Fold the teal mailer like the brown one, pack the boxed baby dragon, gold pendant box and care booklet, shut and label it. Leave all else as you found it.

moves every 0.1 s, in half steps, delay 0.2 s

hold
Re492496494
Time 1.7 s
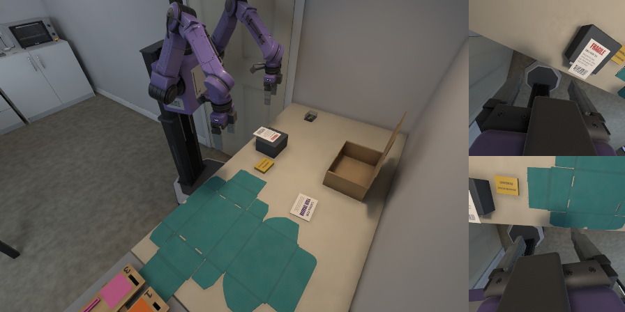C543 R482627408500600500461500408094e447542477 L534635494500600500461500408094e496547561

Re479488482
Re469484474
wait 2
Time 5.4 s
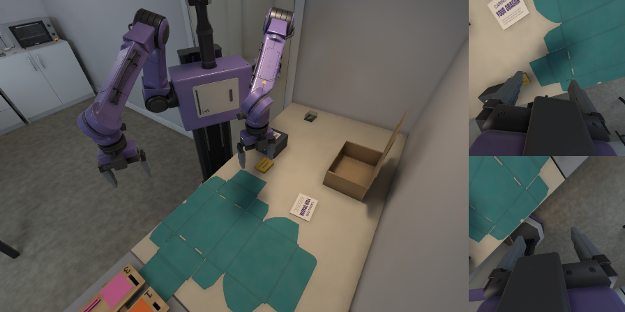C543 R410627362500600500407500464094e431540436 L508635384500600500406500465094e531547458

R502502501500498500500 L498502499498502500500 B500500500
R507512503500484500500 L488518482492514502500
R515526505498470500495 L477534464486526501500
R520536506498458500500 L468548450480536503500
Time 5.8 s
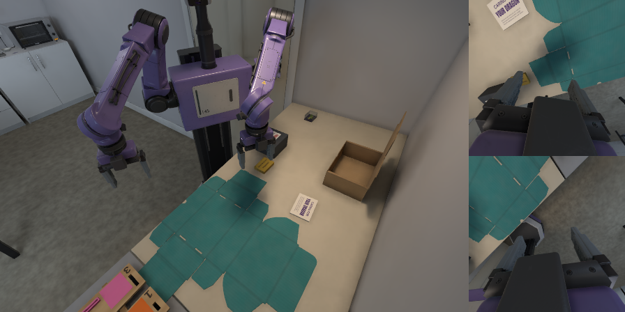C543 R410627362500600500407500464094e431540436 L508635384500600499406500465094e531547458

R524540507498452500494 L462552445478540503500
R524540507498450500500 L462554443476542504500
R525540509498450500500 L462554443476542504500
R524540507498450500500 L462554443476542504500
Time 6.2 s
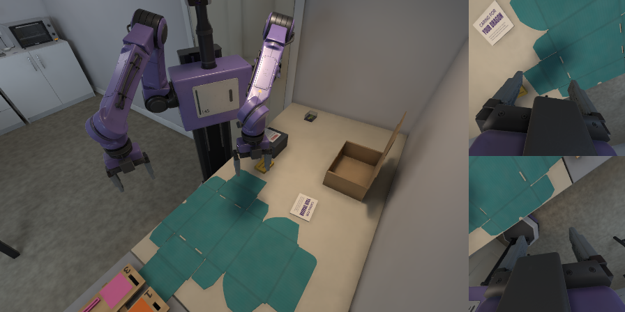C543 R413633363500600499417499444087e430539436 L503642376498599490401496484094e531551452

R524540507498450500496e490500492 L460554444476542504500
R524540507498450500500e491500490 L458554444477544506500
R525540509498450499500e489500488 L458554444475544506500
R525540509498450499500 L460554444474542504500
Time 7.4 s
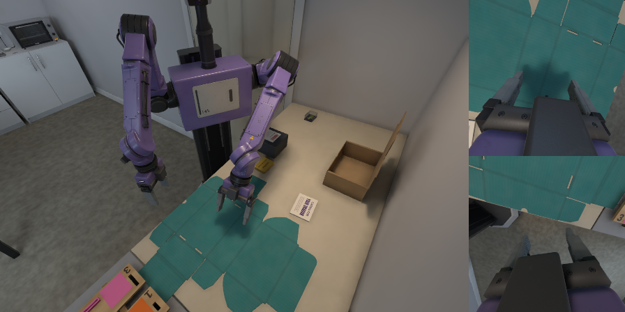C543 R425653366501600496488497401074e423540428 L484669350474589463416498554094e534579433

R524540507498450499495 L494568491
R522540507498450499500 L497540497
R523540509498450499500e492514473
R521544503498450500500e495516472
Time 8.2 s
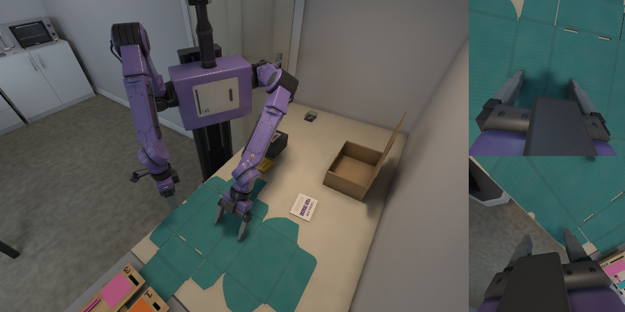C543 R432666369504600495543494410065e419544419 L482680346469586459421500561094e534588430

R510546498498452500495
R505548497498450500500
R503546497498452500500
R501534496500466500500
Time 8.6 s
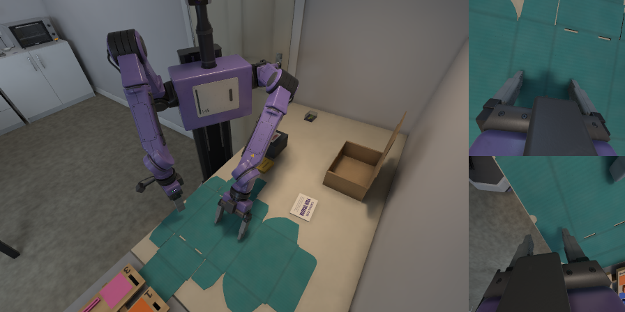C543 R434674370504600495566494425060e417548413 L482680346469586459421500561094e534588430

R501520496
hold
R501504496500498500500
hold
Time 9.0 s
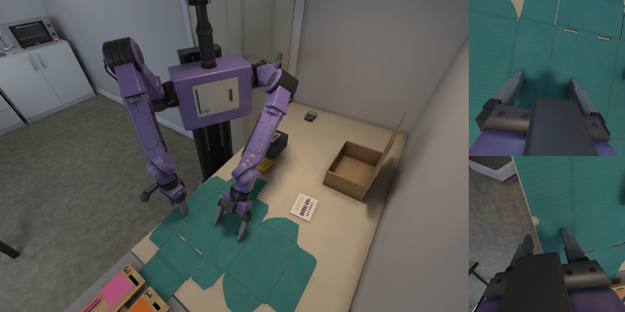C543 R434679370505600496579493439060e415551409 L482680346469586459421500561094e534588430

hold
R504502493 L500518500
R507500488 L503512497
R509500486 L509508494
R511498485 L516508488
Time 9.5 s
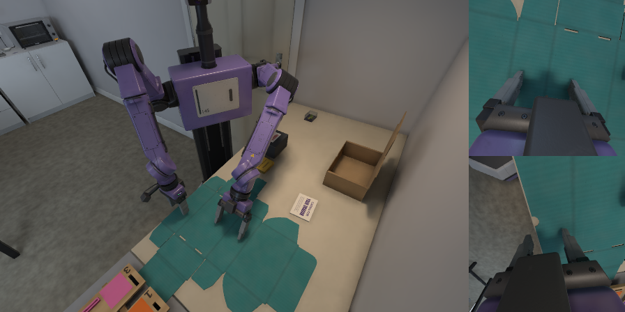C543 R435679369505600496579493439060e416551409 L482680346469586460421500561094e534588430

R511498487 L521508485
R513498487500500498500 L521510485
L516518490
L509528494
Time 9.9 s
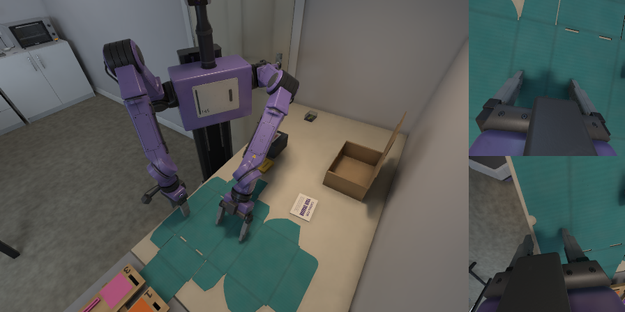C543 R436678367505600496579493439060e416551409 L483679345469586460421500561094e535589430

L505530497
hold
hold
hold
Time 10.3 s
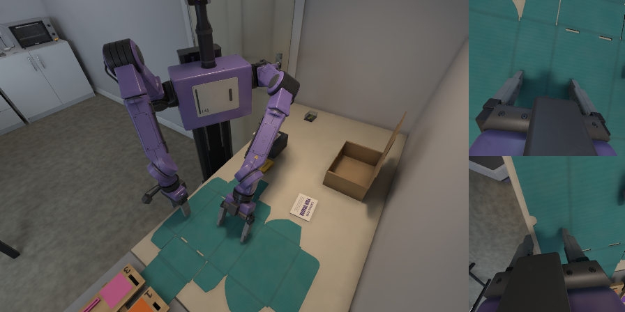C543 R437678367506600495579492439060e416552408 L484680344468586459421500561094e535590430

hold
hold
R502504491
R503506487
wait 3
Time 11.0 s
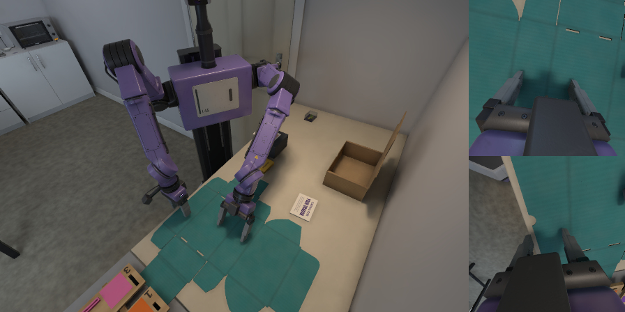C543 R437678367506600495579492439060e416552408 L484680344468586459421500561094e535590430

hold
R499518496 L504530499
R499530494 L500530502
R505530488
R514518482
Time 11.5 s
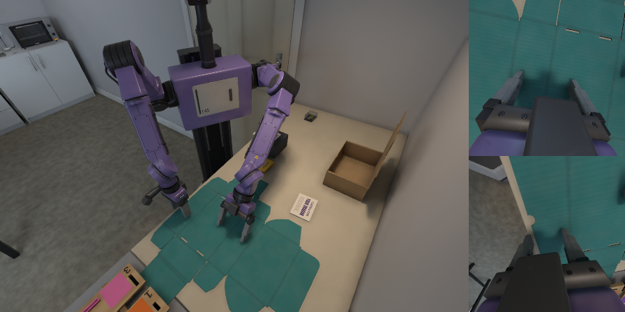C543 R437679367506600495579492439060e416552408 L484680344468586459421500561094e535590430

R517508484
R517504484
R513490487
R515472484
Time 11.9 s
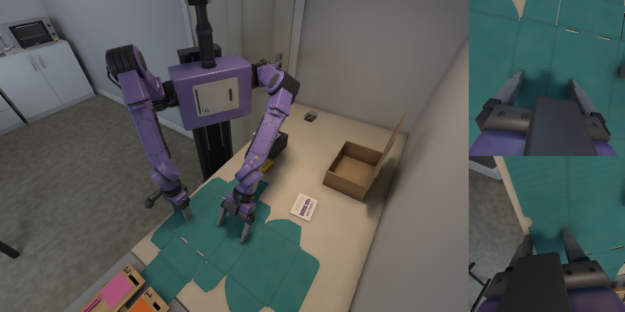C543 R438681365505600496579494439062e418555405 L484680344468585459421500561094e536590430

R522454480e500476527
R527446477
R529452477500502498507
R526464479
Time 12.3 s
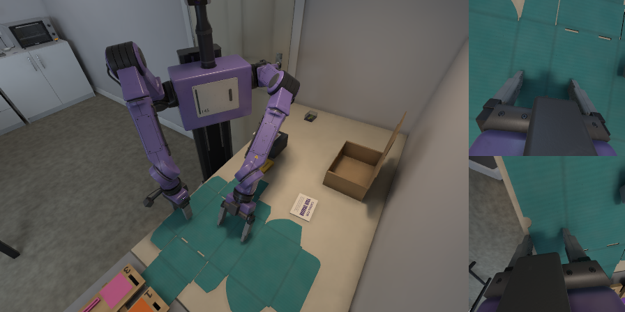C543 R439676364505600496579494439063e418552409 L484679344469586459421500561093e536590430

R491492504
R461520526
R457552527
R477568514
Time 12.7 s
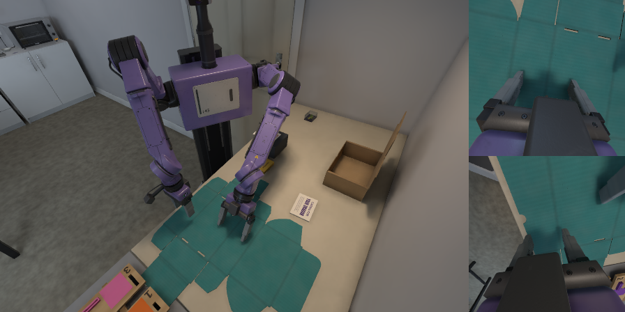C543 R440672364505600496578493438060e417550411 L484680344469586459421500561093e535590430

R504558493
R522532478
R527498475
R524474478
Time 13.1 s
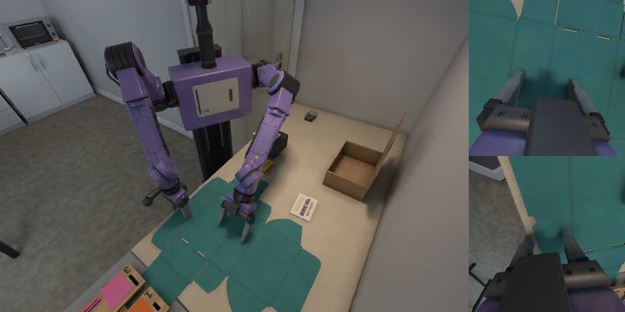C543 R438681365506600496578493438060e418554406 L484680344469586459421500561093e535590430

R527458475
R534454469
R543456463
R548458460
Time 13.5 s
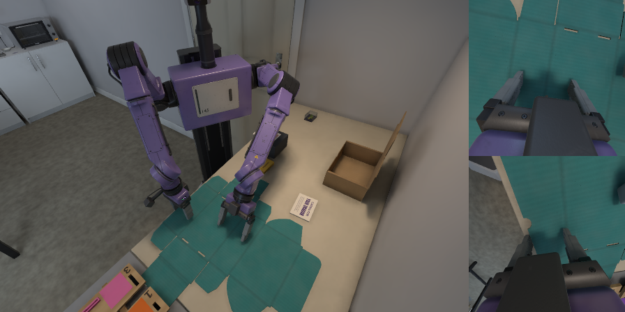C543 R440676364504600497579495439064e419552408 L485679344469586459420500561092e536590430

R544464459503500495500
R547468456506500492500
R549474454510500491500e502516481
R553482455512500491500
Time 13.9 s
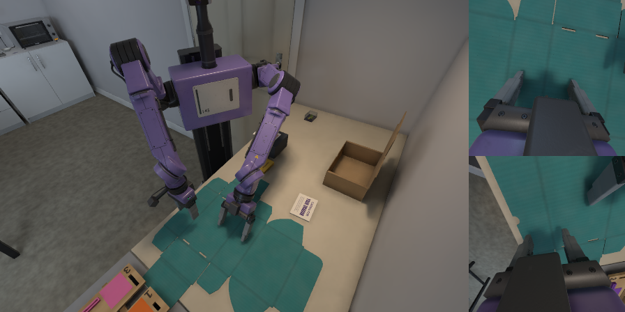C543 R448669357507600497579493438060e420552409 L485680344469586459421500561092e535590430

R556500450514500489500
R561520446516500488500
R558544449514500489500
R551558455512500491500
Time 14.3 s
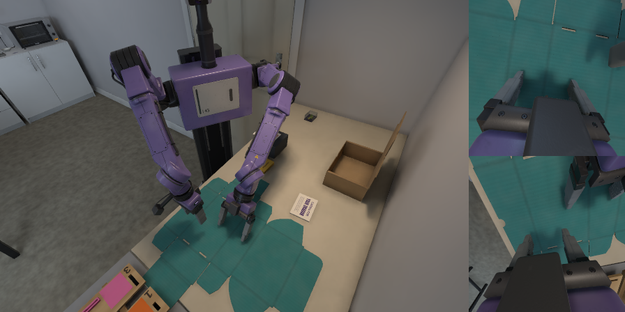C543 R457667350512599504578493438060e420558403 L485680344469586459421500561092e535590430

R535562467
R524554478
R511536487
R503516493498500500500
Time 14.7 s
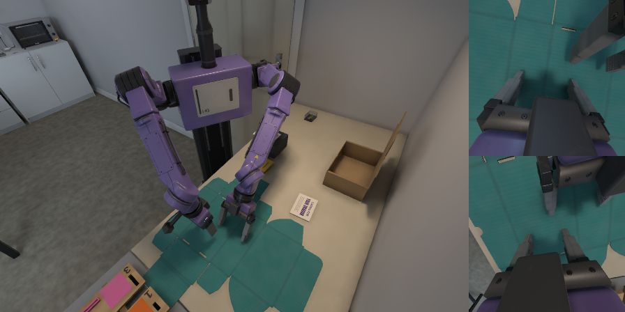C543 R464675345516598510578494438060e423569395 L485680344469586459421500561092e535590430

R487482505495500512500
R475454514493498522500
R475454514493498522500
hold
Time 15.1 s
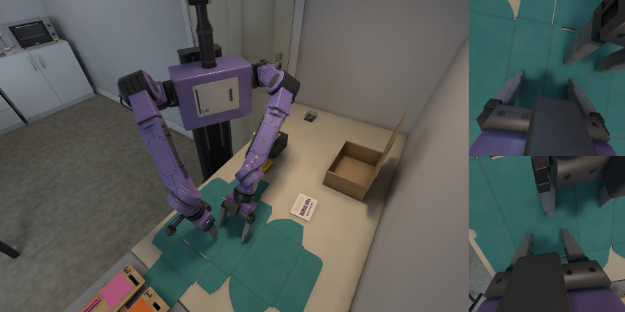C543 R463674346511599507578496438060e425566397 L485680344469586459421500561092e535590430

hold
hold
hold
hold
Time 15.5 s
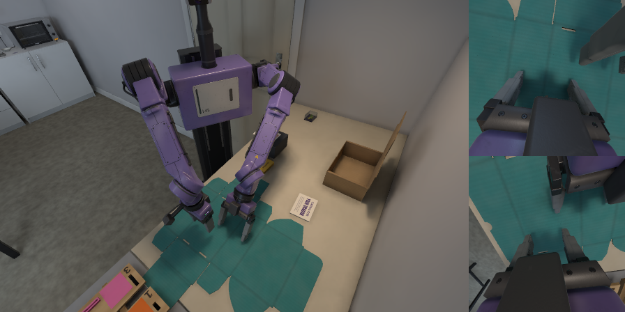C543 R461670347505600505579499439060e427563401 L485680344469586459421500561092e535590430

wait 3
R499504496
hold
hold
R499504494
hold
hold
R475504514497500503485
R451502534495500505470
R430498550492500508500e488446544
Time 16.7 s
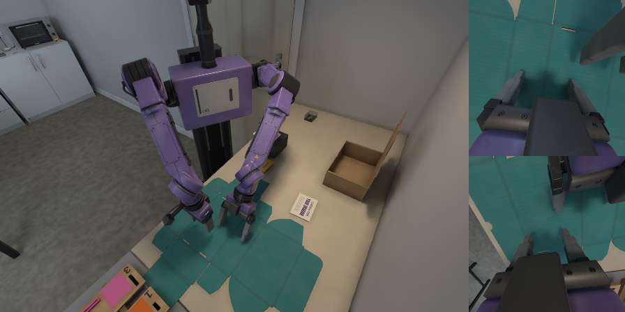C543 R461670348505600505579499439060e427562401 L485680344469586459421500561092e535590430

R428498552492500508500e486448546
R445500538e492464537
hold
hold
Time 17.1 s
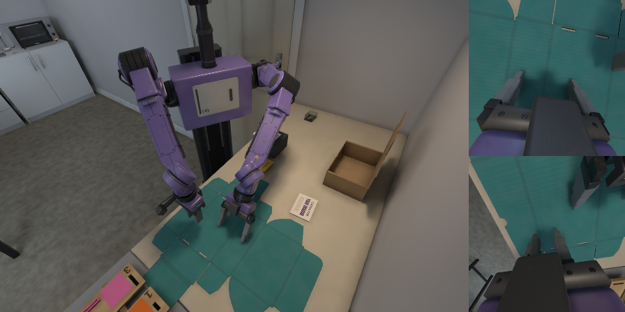C543 R451670356501600500579499439030e425554408 L485680344469586459421500561092e535590430

R497504497502500500470
hold
hold
hold
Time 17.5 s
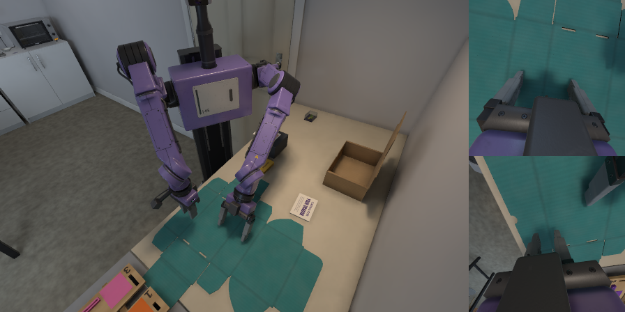C543 R448669358501600500579499438001e424553409 L485680344469586459421500561092e535590430

L496526499
L497506497
L497484495503504497500
R502502501500504500500 L497480495502508500500
R505500511500510500500 L497480495500512500500
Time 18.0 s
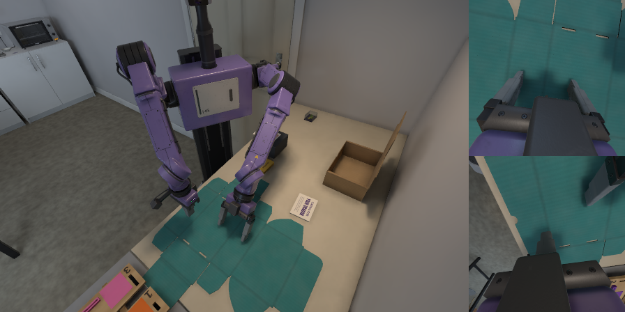C543 R448670357501600500579499438000e424553409 L485680344469586460421500561093e535589430

R511498528500520500500 L500488500500520500500
R517498537500530500500 L499494502500528500500
R521500544500536502500 L497498503500536500500
R524502548500540502500 L497502503500540500500e528550497
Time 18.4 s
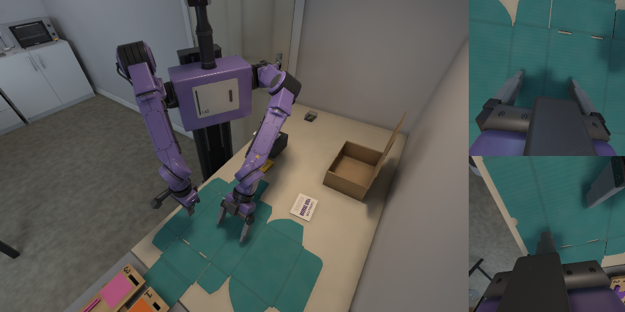C543 R449670360501600500574499433000e426552411 L484677344467587463426500567094e538591430

R526502549500540500500 L495502505500540500500
R526500547500538500500 L495500505500538500500
R521500538500532500500 L495500505500530500500
R515500527500524500500 L495502503500522500500
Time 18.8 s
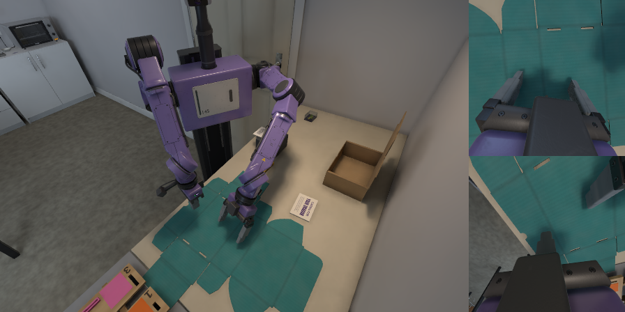C543 R453670367500600500558500419000e431549416 L483677344460587471442500581094e541599429

R508502517 L497506503500514502500
L499512502
L500514500
L500518500
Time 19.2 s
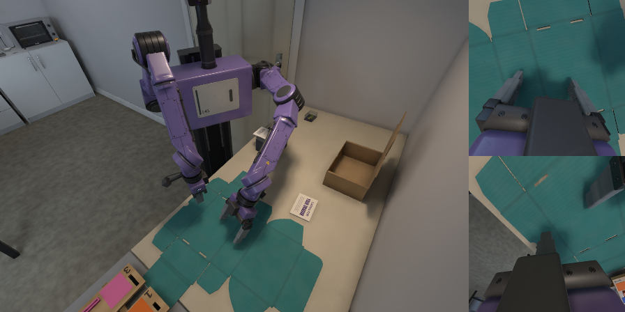C543 R455670371500600500547500412000e434549419 L482677345456587477453500588094e541602429

L498522500
R500500500500500500530 L500522500
L500520500
hold
